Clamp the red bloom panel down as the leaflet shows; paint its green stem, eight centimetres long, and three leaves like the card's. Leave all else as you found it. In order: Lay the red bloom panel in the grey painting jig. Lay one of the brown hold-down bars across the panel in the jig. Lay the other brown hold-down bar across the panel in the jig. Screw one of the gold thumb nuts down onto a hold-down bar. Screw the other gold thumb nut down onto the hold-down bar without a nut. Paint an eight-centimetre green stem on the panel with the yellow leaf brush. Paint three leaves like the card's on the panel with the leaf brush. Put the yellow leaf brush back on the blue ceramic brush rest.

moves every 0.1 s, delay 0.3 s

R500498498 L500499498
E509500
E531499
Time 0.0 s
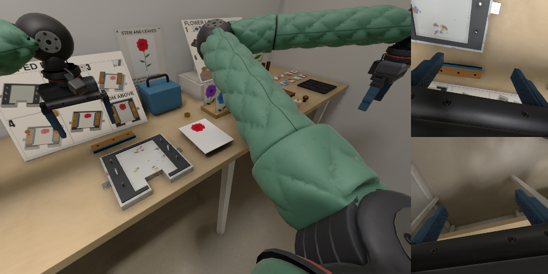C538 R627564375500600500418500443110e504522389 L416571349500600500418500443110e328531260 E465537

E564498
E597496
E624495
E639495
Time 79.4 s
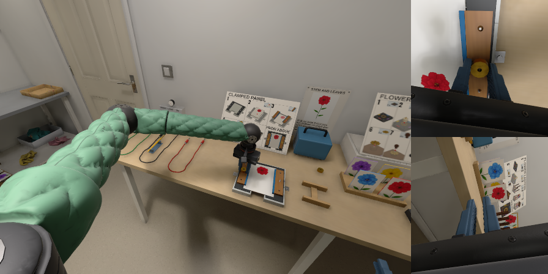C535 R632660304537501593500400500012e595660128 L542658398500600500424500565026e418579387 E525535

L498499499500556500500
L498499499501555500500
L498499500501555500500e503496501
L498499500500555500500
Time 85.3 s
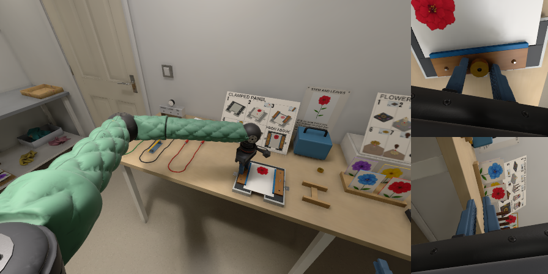C535 R632660304537501593500400500012e595660128 L541657398500600500441500419036e417587386 E525535

L499499499500551500500
L499499499500556500500e504490503
L499499499500557500500
L499499499500556500500
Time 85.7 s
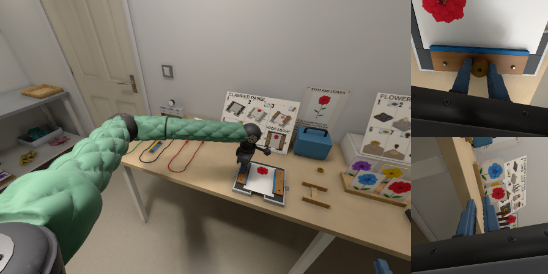C535 R632660304537501593500400500012e596660128 L541657398500600500447500415025e417587385 E525535

L499499499500555500500e503493502
L499499499500556500500
L499499499500555500500e504493502
L499499499500555500500
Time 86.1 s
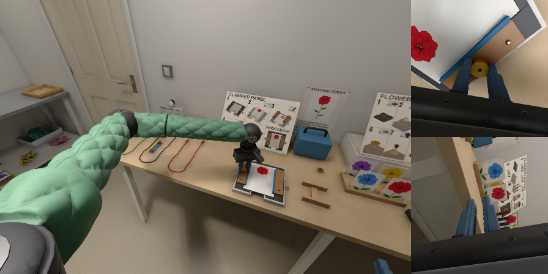C535 R632660304537501593500400500012e595660128 L542657398500600500400500490025e417584386 E525535

L498499499500556500500e504492502
L498499499500556500500
L498499499500555500500e504493502
L498499499500555500500
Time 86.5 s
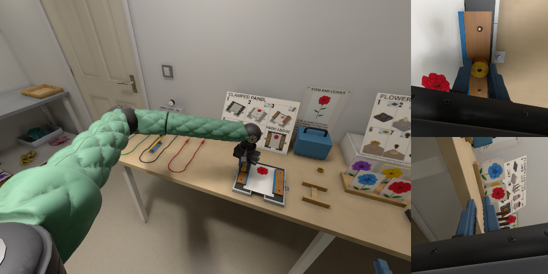C535 R632660304537501593500400500012e595660128 L542658398500600500425500566025e418580387 E525535

L498499499500555500500e505493502
L498499499500556500500
L498499499500556500500
L498499500500555500500e503496501
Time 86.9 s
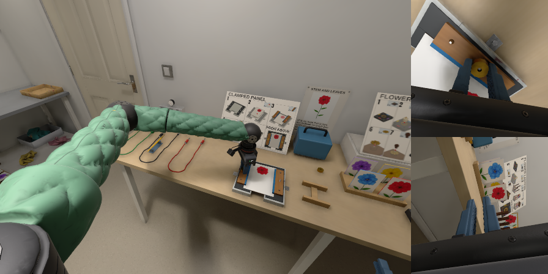C535 R632660304537501593500400500012e595660128 L541657398500600500496500600025e418577388 E525535

L498499500500555500500
L498499500500554500500e505492502
L498499500500555500500
L499499500500556500500
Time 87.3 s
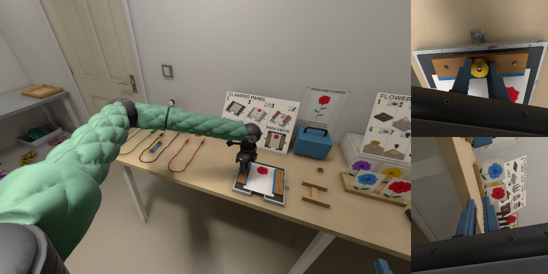C535 R632660304537501593500400500012e596660128 L542657398500600500571500571025e419574388 E525535

L499499500500556500500e504495501
L499499500500554500500
L499499499500498500500
hold
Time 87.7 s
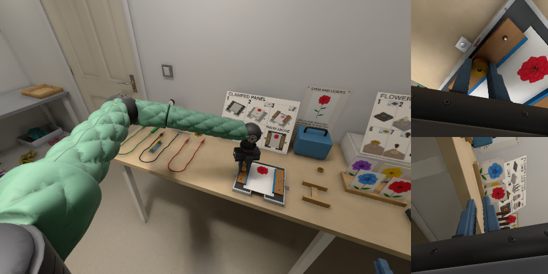C535 R632660304537501593500400500012e596660128 L542657398500600500600500498025e419571389 E525535

hold
L499498500
hold
hold
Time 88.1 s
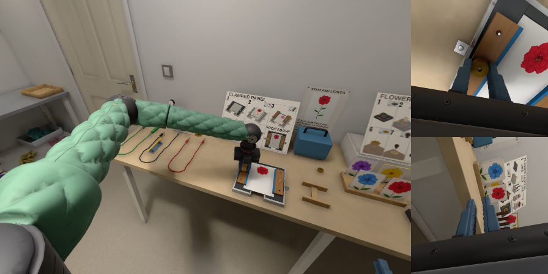C535 R632660304537501593500400500012e596660128 L542658398500600500599500488026e420571389 E525535

L499498500500504500500
L499498500500512500500
L499498500500518500500e504497501
L499498499500520500500
L499498499500516500500
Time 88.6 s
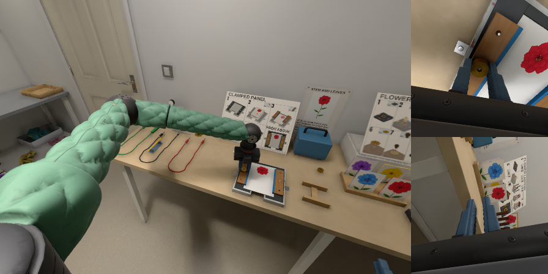C535 R632660304537501593500400500012e596660128 L541658398500600499599500484025e420571389 E525535

L499498499500508500514
hold
hold
L499499499
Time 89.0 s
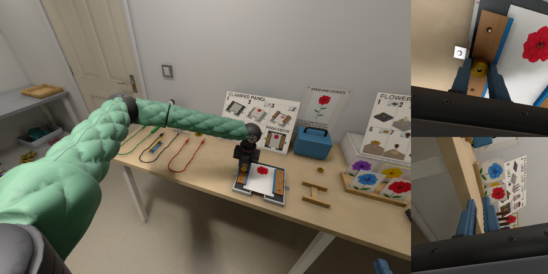C535 R632660304537501593500400500012e596660128 L541657398499600500593500463026e420570389 E525535

hold
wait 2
R496492500498494500532e535483498 L499493499
R493486501495487501500e566461495 L499488499
R493483503494484501500e581447498 L499485500
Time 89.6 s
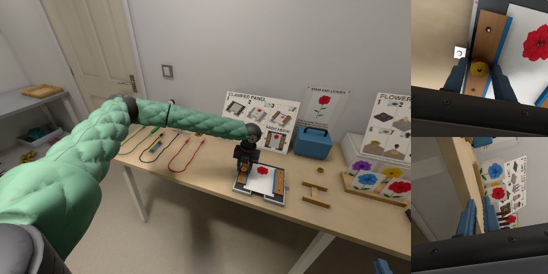C535 R632660304537501593500400500012e596660128 L542657398499600499592500462040e420570389 E525535

R493485504494484501500 L498487500
R492484504494484500500 L496487501
R492484503494485500500 L495487501
R492483504494484500500 L495486501
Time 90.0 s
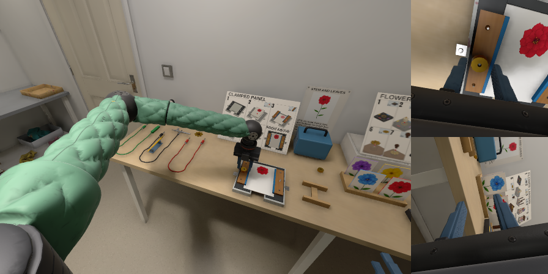C535 R630656305523506597501400506044e616647126 L541654398499600500592500461040e419568389 E525535

R493484506494484500500 L492488502
R493485508494483499500 L488490504
R493485509494482499500 L485491506
R493485509494482499500 L484491506e489496498
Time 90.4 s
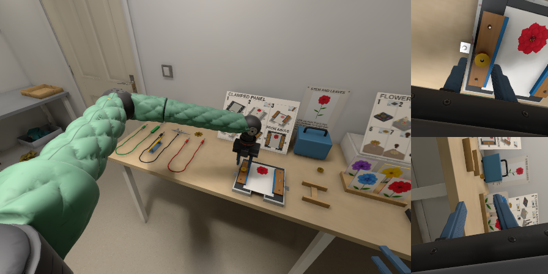C535 R626649307498516599499401516044e643621129 L540648399499600500592500461040e417566389 E525535

R494485509494482498500 L484491506e489494498
R495487507495485498500 L486493505
R497490505496489498500e519472525 L488495505
R497493504497491498500e513483520 L488497505
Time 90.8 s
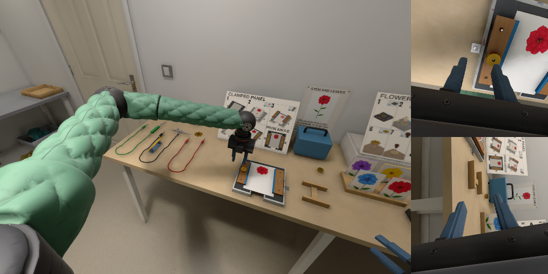C535 R623644311473525593492403524044e663597140 L534645401499600499592500462040e411564388 E525535

R498494504497491498500e510490517 L488497504
R499493504497491499500 L488497504
R499494504497491498500 L487497504
R498494504497491498500 L488497505
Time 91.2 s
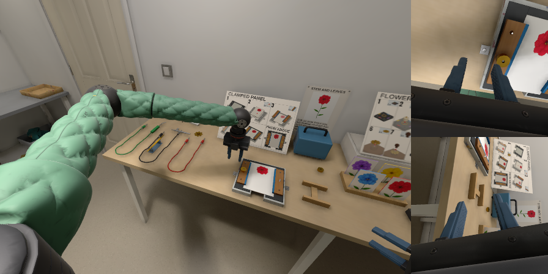C535 R622640315459531586485405527044e673582150 L529643404499600499592500462040e407562386 E525535

R498494504497491498500 L488498505
R498494504497492498500 L488498505
R498494505498492498500 L488497504
R498494506497490498500 L487497505
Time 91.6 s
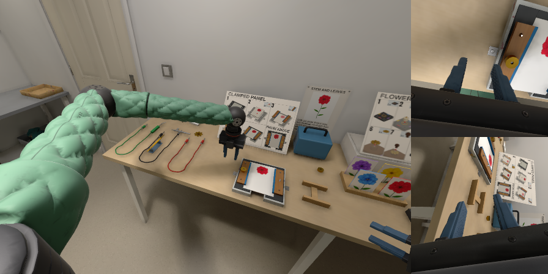C535 R622638317450535579480406529044e675579156 L525642405499600499592500461040e402562385 E525535

R498493510496485496500 L481496508e488499496
R498492515495480494500 L473495512e482496494
R498492518495478493500 L469495514e480496493
R499492519494476493500 L468496514
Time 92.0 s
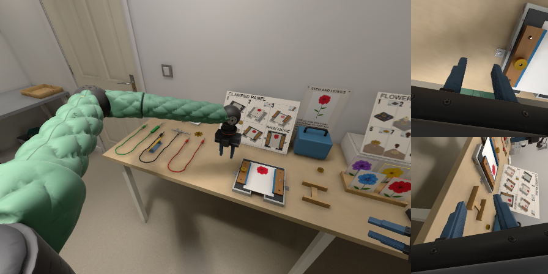C535 R622636320440541569472409530044e676583160 L519642408499600499592500461040e398562384 E525535

R501491522495474492500e500538565 L466493515
R501493524496471490500 L462493516
R502495526497469488500 L459494517
R504496528498466487500 L456494519
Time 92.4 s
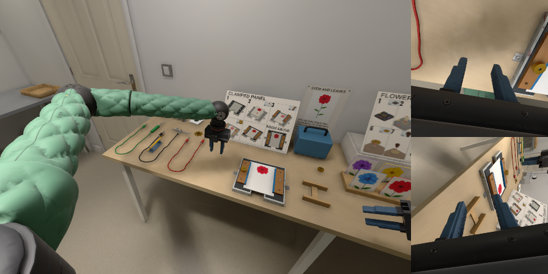C535 R622633328426552542454414524044e677598175 L507639414499600500592500461040e389559380 E525535

R506496531499463486500 L452492521e474498486
R508498536501460484500 L450491522e474496485
R511501540504457483500e483492600 L449491522e476498485
R513503542507455483500 L458494518
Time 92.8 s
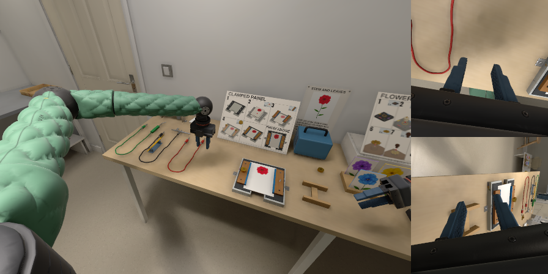C535 R624632337424564509436423505044e676609206 L492638421500600499592500462040e376559374 E525535

R515504544509454484500 L471494512
R515508545511454486500e478477572 L486496505
R516509546514454489500e481474560 L495497501501500500500
R518511545516455491500e483478547
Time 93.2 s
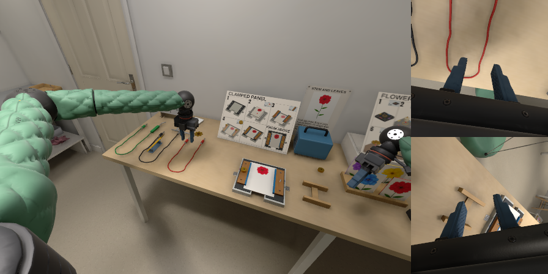C536 R630633356452582469433443453044e671606243 L471635430500600499592500461040e364558366 E525535

R517513547517454493500e483483540
R515515548518454497500e488476532
R514517550519453500500e489480527
R514517546518456502500e489492519
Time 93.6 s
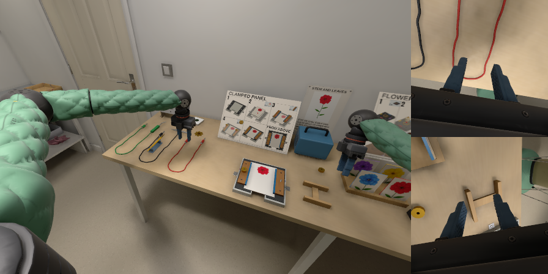C536 R637637376488593466473464411044e664596267 L468635431500600500592500461040e362558364 E525535

R512519543517458504500
R509515535514466504500
R506511524510476503500
R503506512506487502500
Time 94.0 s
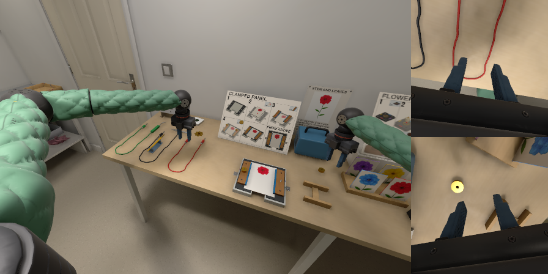C536 R643644397502599488535488407044e661588276 L469635431500600500592500461040e362558364 E525535

R501503503
hold
hold
hold
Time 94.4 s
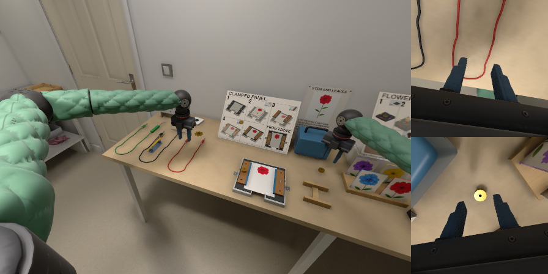C536 R645647406500600499562499421044e658590279 L468635431500600500592500461040e362557363 E525535

hold
L501498499
R501500498 L502498498
hold
hold
